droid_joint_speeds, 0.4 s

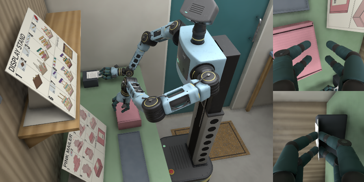R joints 45 46 -108 55 -62 -58 -13, 599 -433 895, 98 -16 -9, -9 1 -100, 0, tips 19 -7 130, 19 5 131, -19 5 131, -19 -6 131. L joints 80 18 -104 96 57 -70 -100, 499 8 976, 34 -5 -94, 93 -13 34, 30, tips 18 23 131, 19 -23 131, -19 -23 131, -19 23 131. Torso joints 843. Base. Camera 515 972 2068, -9 -70 -70, -99 15 -2

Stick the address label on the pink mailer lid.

[-0.06, 0.29, 0.02, 0.55, 0.05, -0.21, -0.26, 1.00, 0.000, 0.000, 0.000, 0.000, 0.000, 0.000, 0.000, 0.000, 0.000, 0.000, 0.000, 0.000, 0.00, -0.01, 0.00, -0.03, 0.01, 0.01, -0.02, 0.73, 0.000, 0.000, 0.000, 0.000, 0.000, 0.000, 0.000, 0.000, 0.000, 0.000, 0.000, 0.000, 0.000, 0.000, 0.000, 0.000]
